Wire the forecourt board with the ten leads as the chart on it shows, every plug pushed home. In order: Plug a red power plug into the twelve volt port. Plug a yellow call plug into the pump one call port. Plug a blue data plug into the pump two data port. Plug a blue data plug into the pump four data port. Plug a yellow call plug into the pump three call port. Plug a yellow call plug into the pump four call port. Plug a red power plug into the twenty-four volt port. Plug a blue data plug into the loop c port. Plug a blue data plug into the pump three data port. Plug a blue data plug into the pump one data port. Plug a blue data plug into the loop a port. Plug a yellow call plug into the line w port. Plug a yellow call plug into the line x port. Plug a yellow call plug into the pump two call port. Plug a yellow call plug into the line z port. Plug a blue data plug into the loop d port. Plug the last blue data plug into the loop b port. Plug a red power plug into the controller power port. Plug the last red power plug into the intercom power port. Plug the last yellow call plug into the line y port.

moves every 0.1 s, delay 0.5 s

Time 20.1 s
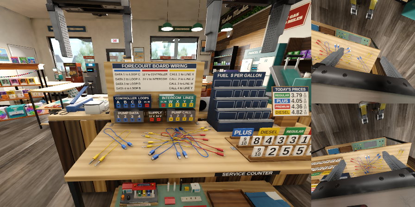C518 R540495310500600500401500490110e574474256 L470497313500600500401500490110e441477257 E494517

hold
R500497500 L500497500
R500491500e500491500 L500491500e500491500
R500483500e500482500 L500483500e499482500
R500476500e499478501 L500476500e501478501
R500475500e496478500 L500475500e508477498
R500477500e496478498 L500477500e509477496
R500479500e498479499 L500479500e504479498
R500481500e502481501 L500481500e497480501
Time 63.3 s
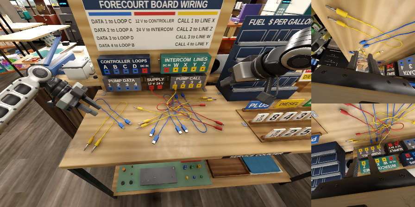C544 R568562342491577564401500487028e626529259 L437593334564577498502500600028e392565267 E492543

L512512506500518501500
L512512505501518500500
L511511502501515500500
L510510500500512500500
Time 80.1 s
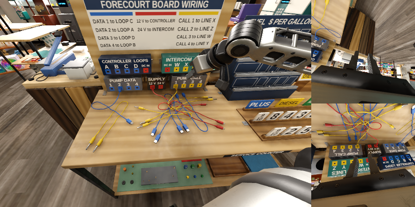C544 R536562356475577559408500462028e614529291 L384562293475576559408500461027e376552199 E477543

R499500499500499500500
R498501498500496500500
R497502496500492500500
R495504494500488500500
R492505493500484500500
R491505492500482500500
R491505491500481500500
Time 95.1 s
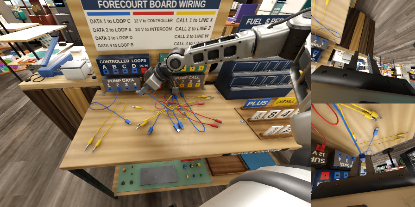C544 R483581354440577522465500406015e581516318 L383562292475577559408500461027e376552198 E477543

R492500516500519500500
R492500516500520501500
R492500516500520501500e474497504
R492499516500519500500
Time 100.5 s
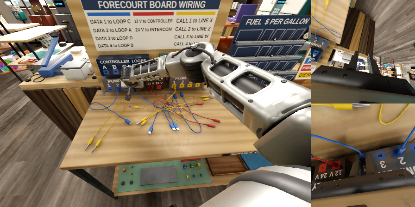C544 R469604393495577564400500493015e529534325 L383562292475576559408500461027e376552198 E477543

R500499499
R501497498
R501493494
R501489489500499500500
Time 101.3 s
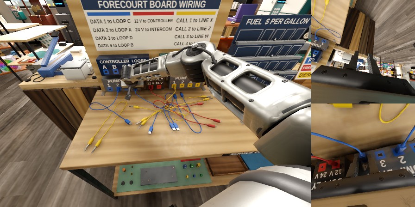C544 R469603393495577564400500493027e529534324 L383562292475577559408500461027e376552198 E477543

R504476491500483500500e527480500
R504476492500482500500
R503475492500481500500
R503475492500481500500
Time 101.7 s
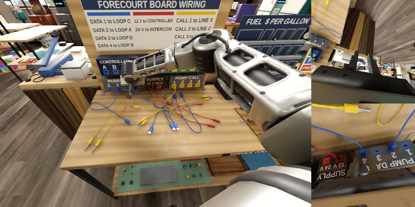C544 R470595387490577563401500484027e536527326 L383562292475576559408500461027e376552198 E477543

R504476492500482500500
R504475492500482500500
R504476492500481500500
R504478491500481500500
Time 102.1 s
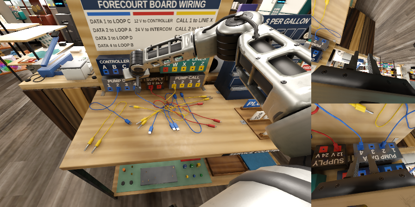C544 R471584383474577559409500459027e548519326 L383562292475577559408500461027e376552198 E477543

R506482488500482499500
R507486485500481499500
R509492481500481500500e521503495
R511497479500481500500
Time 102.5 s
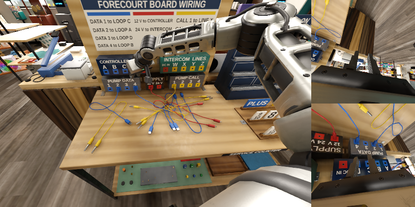C544 R473573379458576549423500436027e559515324 L383562292475576559408500461027e376552198 E477543

R511499477500481500500
R512501476500481500500
R512502477500482500500
R511502478500482500500
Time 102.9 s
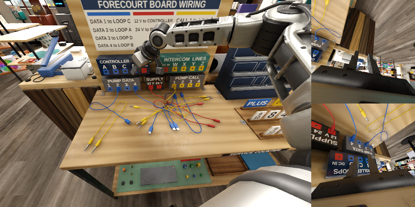C544 R476566373447577536444500417027e569515322 L383562292475576559408500461027e376552198 E477543

R510507480500481499500
R508512484500481500500
R506518488500481500500
R505522491500481500500e497512503
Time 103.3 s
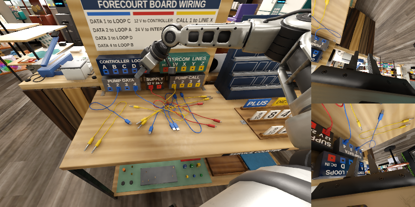C544 R481566363438576519470500405027e578519320 L383562292475577559408500461027e376552198 E477543

R504524492500481500500
R503525493500482500500
R503526493500482500500
R503526493500481500500
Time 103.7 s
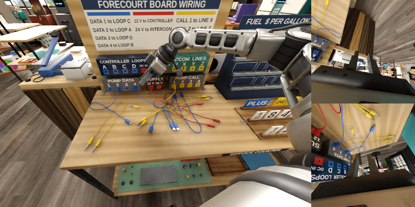C544 R485569355435576502497500400027e583524319 L383562292475576559408500461027e376552198 E477543

R504526493500481500500
R504525493500482500500
R504525493501482500500e485511505
R503525493501481500500e481509506
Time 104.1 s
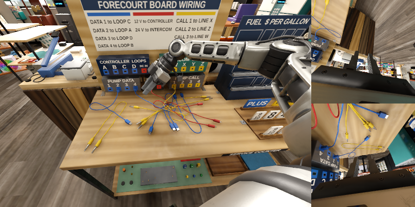C544 R486580352437576484525500403027e581531320 L383562292475576559408500461027e376552198 E477543

R503525493500482499500
R503525493500483500500
R502523493500485500500
R500520492500488500500
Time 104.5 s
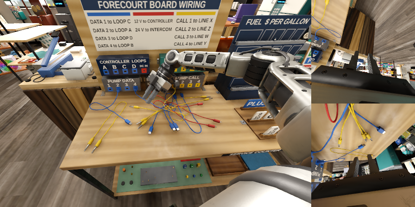C544 R488591348444576467551499414027e576537322 L383562292475576559408500461027e376552198 E477543

R498514493500493500500
R498509495501496500500
R498505497
hold
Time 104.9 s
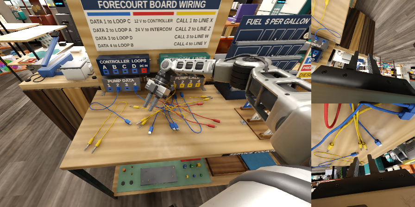C544 R489602345455576453572500431027e568542324 L383562292475577559408500461027e376552198 E477543

hold
R500500500
hold
hold
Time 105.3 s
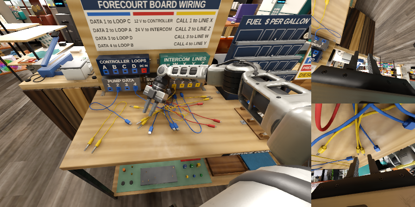C544 R489608343460576449579500438027e563546325 L383562292475576559408500461027e376552198 E477543

hold
R500500499
R499501498500500500496
R496502495
R492504490500500500496
R488505485
R486507483500500500497e496499501
R486509483e494502501
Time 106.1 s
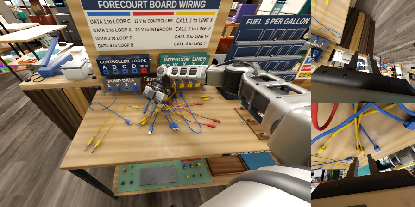C544 R488608342460577449579500438026e563546325 L383562292475577559408500461027e376552198 E477543

R488509484e494505501
R491510488
R495512494
R498511498
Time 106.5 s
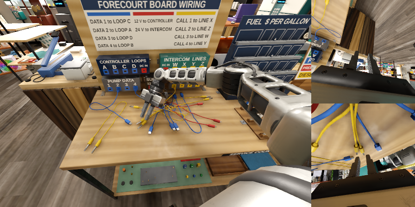C544 R485609338460577449579500438019e563547325 L383562292475577559408500461027e376552198 E477543

R500508499500499500500
R500504500
R500502500500500500511
R501501502
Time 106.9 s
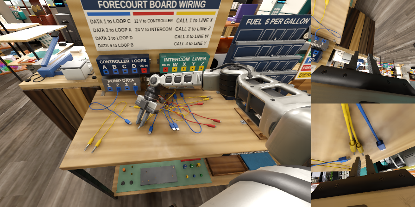C544 R480614331460577449579500438016e561548325 L383562292475576559408500461027e376552198 E477543

R503500504500500500517
R504499506
R505500506
R504500505
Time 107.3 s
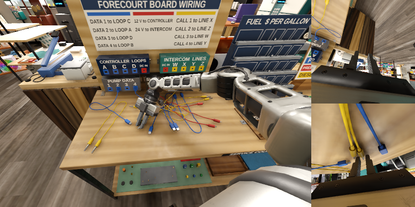C544 R480617331461577449579500439021e560550324 L383562292475576559408500461027e376552198 E477543

R503500504500500500481
R503500505
R504500505500500499495
R505500506
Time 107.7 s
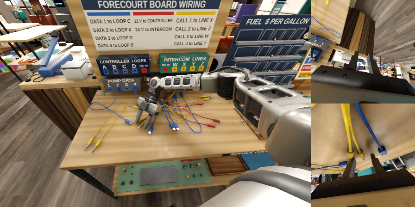C544 R481617333461577449579500439044e560550324 L383562292475576559408500461027e376552198 E477543

R505500507500500500500
R504500506
R503500504
R502500502
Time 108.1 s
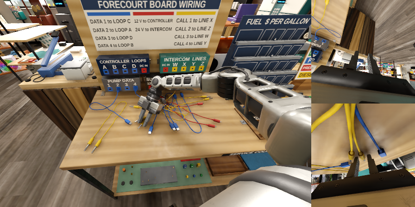C544 R483617335461577449579500439021e560551324 L383562292475577559408500461027e376552198 E477543

hold
hold
hold
R500500500500500500479
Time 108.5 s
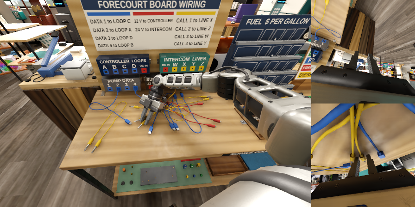C544 R484617337461577449579500439021e560551324 L383562292475577559408500461027e376552198 E477543

hold
hold
hold
hold
hold
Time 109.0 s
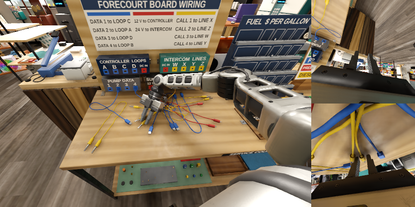C544 R485617338461577449579500439021e560551324 L383562292475577559408500461027e376552198 E477543

R500499500
R500497501
R501490502500501500500
R503483504500502500500e507489501
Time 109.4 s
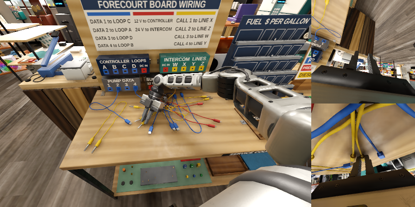C544 R485617338461577449579500439013e560551324 L383562292475576559408500461027e376552198 E477543

R503473504500506500500e514483501
R503466504500510500500e521481499
R502461502500514500500e525481497
R501459501499517500500e525479496
R500458500499518500500e525479494
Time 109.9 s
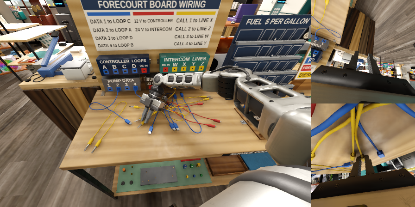C544 R485615338461577449579500438013e561550324 L383562292475577559408500461027e376552198 E477543

R499457500500519500500e524478493
R499457501500519500500e521479492
R501458501500519500500e520481491
R503460502500519500500e519481490
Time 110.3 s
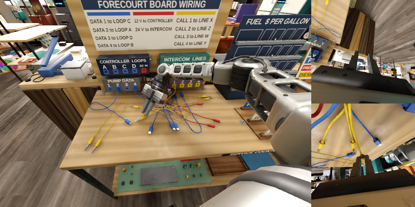C544 R486601340454577456569500428013e569542324 L383562292475577559408500461027e376552198 E477543

R506465504499519500500e519484489
R513475509499519500500e521488487
R521483514500519500500e523492485
R529491519500520500500e525498483
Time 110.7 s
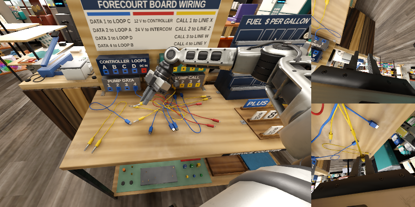C544 R486585340444577469549500413013e579532321 L383562292475576559408500461027e376552198 E477543

R534497521500520500500e526502481
R536500523500519500500e524503481
R536500523500519500500e522503481
R536500523500519499500
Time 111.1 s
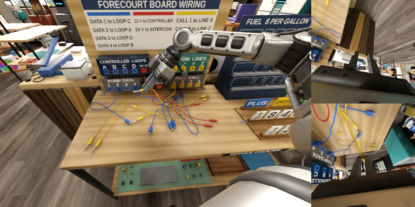C544 R489568342437577488519499402013e588526316 L383562292475577559408500461027e376552198 E477543

R536500523500519499500
R536500523500519500500
R536500523500519500500
R537500523500519500500
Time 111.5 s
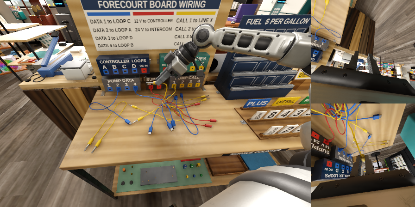C544 R503566351436577507489500401013e599526308 L383562292475577559408500461027e376552198 E477543

R537500523500520499500
R536500522500520499500
R536500523500519499500
R537500523500519500500
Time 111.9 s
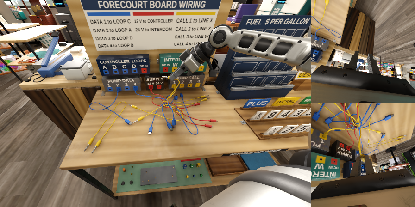C544 R519566361441577525461499408013e606528301 L383562292475576559408500461027e376552198 E477543

R536500522500520500500
R533504520501519499500
R529509517501519499500
R520519512500519500500
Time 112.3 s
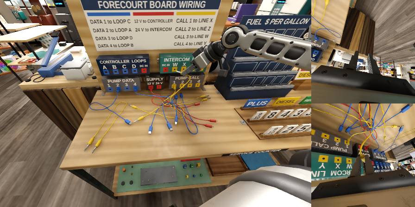C544 R533566370449577539438499421013e611530295 L383562292475577559408500461027e376552198 E477543

R512528508500519500500
R505535504500519500500
R502538502500519500500e493500509
R500535503500516500500e491499512
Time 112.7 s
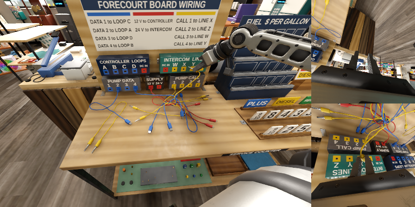C544 R550567380465577553416500445013e612531293 L383562292475576559408500461027e376552198 E477543

R499529505500512500500e489500512
R500520506500508500500e491501511
R500510507500505501500
R500504504
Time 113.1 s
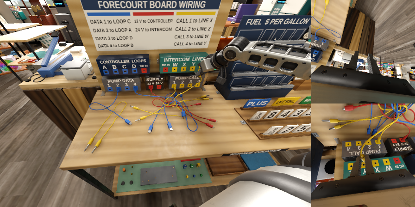C544 R557578384482577561404500472013e611532294 L383562292475577559408500461027e376552198 E477543

R499501502
hold
hold
hold
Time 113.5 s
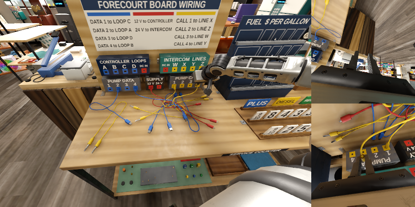C544 R557591386494577564400500490013e608532299 L383562292475577559408500461027e376552198 E477543

hold
hold
hold
R501501500
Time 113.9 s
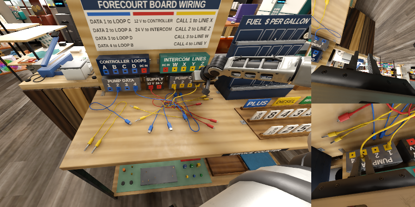C544 R556592388494577564400499492013e606532301 L383562292475576559408500461027e376552198 E477543

R501503500
R500508501
R499514502
R500520502
R500523503
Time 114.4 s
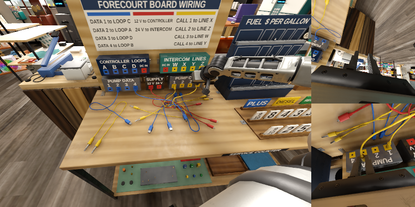C544 R556592388494577564400499492013e606532301 L383562292475577559408500461027e376552198 E477543

R500520505500501500500
R500515506
R499508508
R500503509
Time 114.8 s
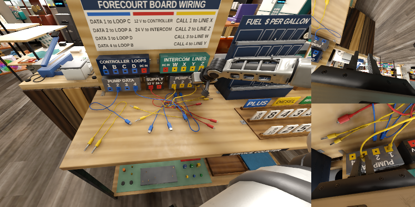C544 R556595388494577564400499492013e606532302 L383562292475577559408500461027e376552198 E477543

R499501510
R499500510
R499500510501500500500
R499500511
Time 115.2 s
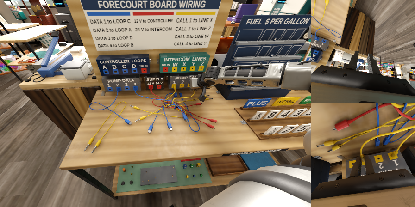C544 R556604390495577564400499493013e603534304 L383562292475577559408500461027e376552198 E477543

R499500513
R499500514
R499501516502500500500
R499501516503500500500e492497507
